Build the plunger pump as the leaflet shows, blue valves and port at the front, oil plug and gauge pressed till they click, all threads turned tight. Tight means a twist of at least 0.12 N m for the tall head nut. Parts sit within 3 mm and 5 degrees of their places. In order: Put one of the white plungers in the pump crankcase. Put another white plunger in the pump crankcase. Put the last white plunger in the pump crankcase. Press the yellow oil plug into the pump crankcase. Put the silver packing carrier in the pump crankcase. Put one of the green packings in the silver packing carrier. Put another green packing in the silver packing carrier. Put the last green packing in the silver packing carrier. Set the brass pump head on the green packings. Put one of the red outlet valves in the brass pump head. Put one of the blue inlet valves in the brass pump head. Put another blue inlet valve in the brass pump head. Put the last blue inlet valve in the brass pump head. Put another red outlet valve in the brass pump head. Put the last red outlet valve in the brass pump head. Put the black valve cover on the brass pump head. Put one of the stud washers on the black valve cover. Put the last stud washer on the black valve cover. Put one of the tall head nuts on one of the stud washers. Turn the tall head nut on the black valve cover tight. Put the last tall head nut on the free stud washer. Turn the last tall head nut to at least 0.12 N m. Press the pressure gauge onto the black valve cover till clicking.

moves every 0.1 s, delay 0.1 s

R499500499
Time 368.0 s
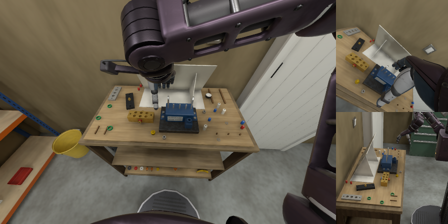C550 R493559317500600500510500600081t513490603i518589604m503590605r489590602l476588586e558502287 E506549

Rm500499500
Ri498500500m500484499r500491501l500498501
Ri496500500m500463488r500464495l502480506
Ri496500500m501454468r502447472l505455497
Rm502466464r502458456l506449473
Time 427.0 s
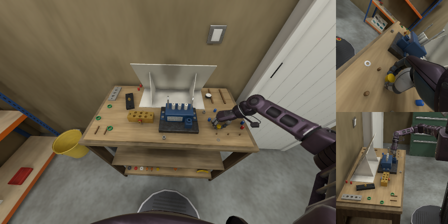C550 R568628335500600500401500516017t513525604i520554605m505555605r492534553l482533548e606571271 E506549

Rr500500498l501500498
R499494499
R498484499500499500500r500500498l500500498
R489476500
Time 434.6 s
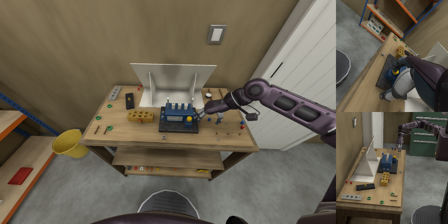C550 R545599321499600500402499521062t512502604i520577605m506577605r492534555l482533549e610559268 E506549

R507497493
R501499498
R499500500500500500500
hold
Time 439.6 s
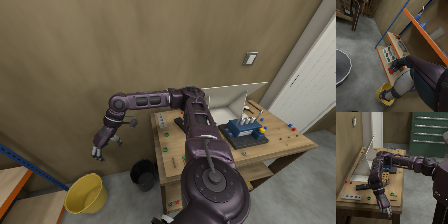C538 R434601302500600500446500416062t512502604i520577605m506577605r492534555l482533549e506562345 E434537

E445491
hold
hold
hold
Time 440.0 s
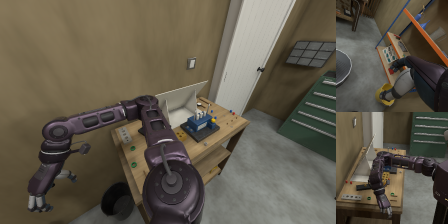C536 R419602284500600500468500405062t512502604i520577605m506577605r492534555l482533549e478563342 E421535

hold
hold
hold
R501502508500502500500
R503504520500504500500
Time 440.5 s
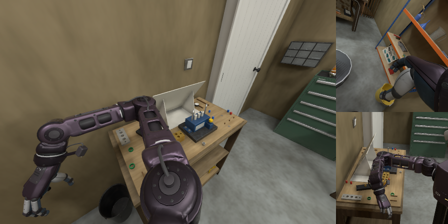C536 R418602283500600500469500405062t512502604i520577605m506577605r492534555l482533549e477563342 E420535

R505507533500506500500
R505509543500508500500
R506511549500510500500
R506512552501510500500
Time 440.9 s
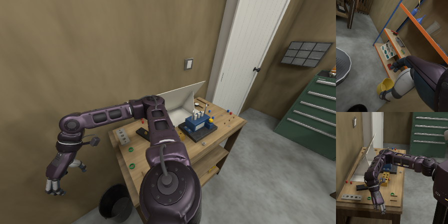C536 R420606300500600499458499409062t512502604i520577605m506577605r492534555l482533549e489563345 E420535

R507512554501510500500
R506512554501511500500
R506512554501511500500
R506512555501511500500
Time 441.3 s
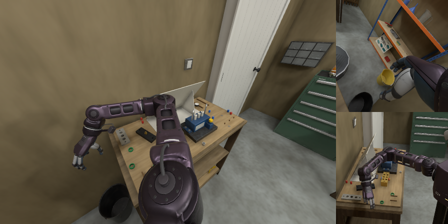C536 R422611323500600500445500417062t512502604i520577605m506577605r492534555l482533549e498563346 E420535

R507511553500511500500
R507512554501511500500
R506512553501511500500
R506512554501511500500
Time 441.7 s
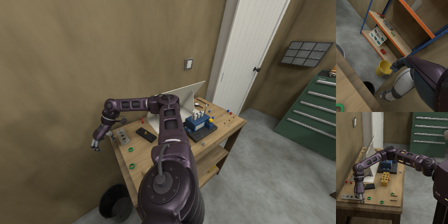C536 R424616343500600499434500425062t512502604i520577605m506577605r492534555l482533549e501563346 E420535

R506511554501511500500
R506512552501511500500
R504513544501510500500e481505499
R503514535501508500500
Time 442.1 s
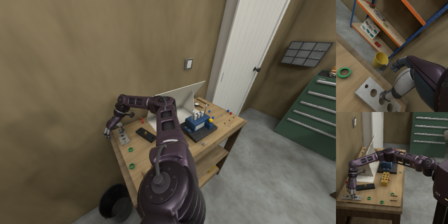C536 R426621365500600499423499436062t512502604i520577605m506577605r492534555l482533549e497565346 E420535

R501513521501505500500
R501514508
R500509501
R500504499
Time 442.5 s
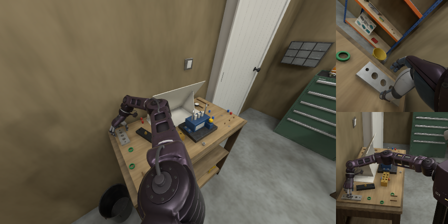C536 R427627373500600499419499441062t512502604i520577605m506577605r492534555l482533549e491568345 E420535

hold
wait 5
R500499498
hold
hold
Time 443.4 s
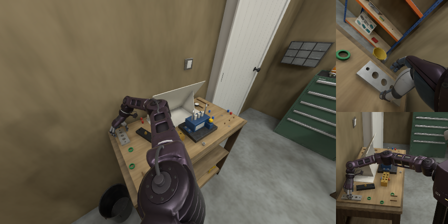C536 R427627373500600500419500441062t512502604i520577605m506577605r492534555l482533549e491568345 E420535

hold
R501506499500501500500t500505500i500498500m500498500
R502513500t500510500i500496500m500496500r500500499l501500499
R502517500500501500500t500504500i500498500m500498500r500499500l501500500
R502516499t500505500i500495500m500495500l500500501
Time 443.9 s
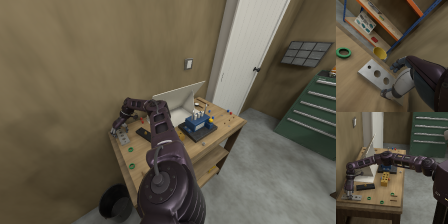C536 R427631374500600500419500442053t512508604i520574605m506574605r492534555l482533549e490569345 E420535

R501510499t500505500i500495500m500495500r500500501
Ri500495500m500495500
R500500498t500499500i500499500m499500500
Rt500509500i499496500m500496500r500500499l501500499
Rt501519497i499492499m500492498r500500497l501500498
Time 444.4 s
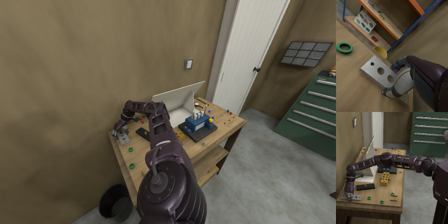C536 R427634374500600500419500442048t512510604i520570605m505571605r492534556l482533550e489571344 E420535

R500500499t502525495i499488499m500489498
Rr500500497l500500498
Rt502525494i499486498m500487497l500500498
Rr500500498
Rr500500498l501500498
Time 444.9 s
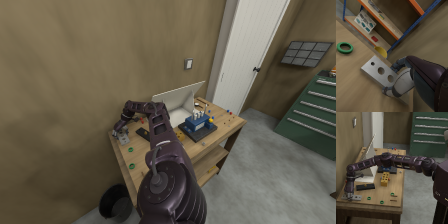C536 R427635374500600500419500442044t513512604i520569605m506569605r492534552l482533547e489571344 E420535

hold
Ri499487499m499488498r500500498l500500498
hold
hold
Rr500501498l500501499
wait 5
Rr500501499l500501499
R500499499
R500491498
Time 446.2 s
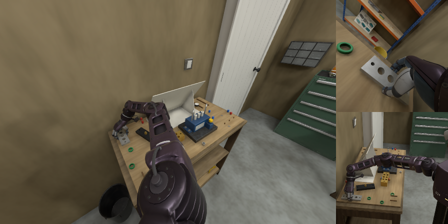C536 R427635374500600499419500442045t513512604i520569605m505569605r492535547l482535543e489572344 E420535

R500482497
R500476491500503500500
R499474484500506500500
R498471474500509500500
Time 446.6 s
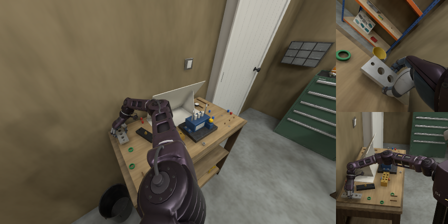C536 R427628371500600500417500444045t513512604i520569605m505570605r492535547l482535543e493569345 E420535

R497467466500511500500
R496464460500513501500
R496463458500514501500
R495462457500515500500
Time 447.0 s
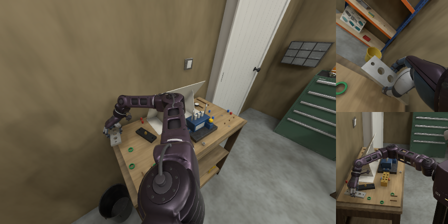C536 R426615358500600500409500458045t513512604i520569605m505570605r492535547l482535543e506562346 E420535

R495462457499515500500
R495463457499515500500
R495463456499515500500
R495463457499515500500
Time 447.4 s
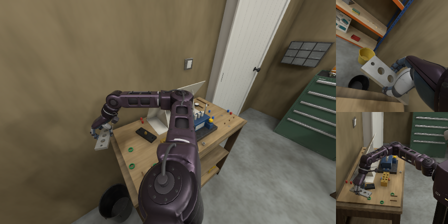C536 R424600341500600501402500478045t513512604i520569605m505570605r492535547l482535543e513558346 E420535

R495462457499515500500
R495464459499514500500
R495468463499513500500
R496474471500510500500
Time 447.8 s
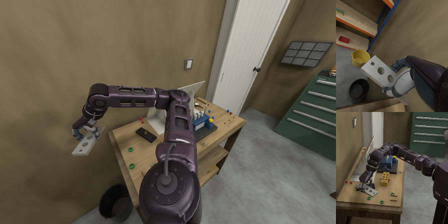C536 R423585324500600500400500499045t513512604i520569605m505570605r492535547l482535543e509558346 E420535

R497481478500507500500
R499490487500504500500t501524494m500487497r499501500
hold
R500499499
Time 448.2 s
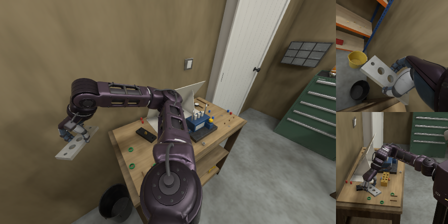C536 R422579317500600501400500508045t512512604i520569605m505570605r491536547l482535543e501558347 E420535

hold
hold
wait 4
B500499498
B498495491
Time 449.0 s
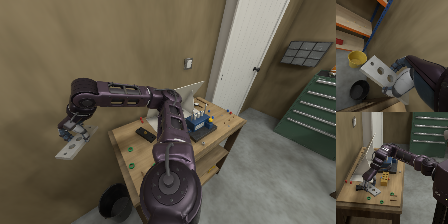C536 R422579317500600500400500508045t512512604i520569606m506570605r491536547l482535543e501558347 E420535

B495489479
R502500500 B492482467
B490476457
B487471448
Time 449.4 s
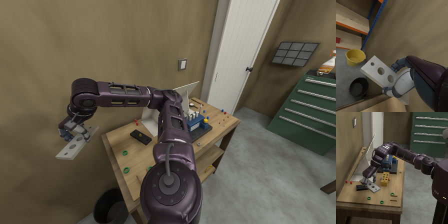C536 R422579318500600501400500508045t512512604i520569606m506570605r491536547l482535543e502558347 E420535

R501498499 B485468440
B483464432
B481461426
B480459422
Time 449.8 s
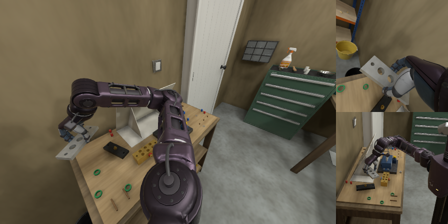C536 R422579317500600500400500508045t512512604i520569606m506570605r491536547l482535543e501558347 E420535

B480458421
B480458422
R500499497500500500500 B480459424
B481461427
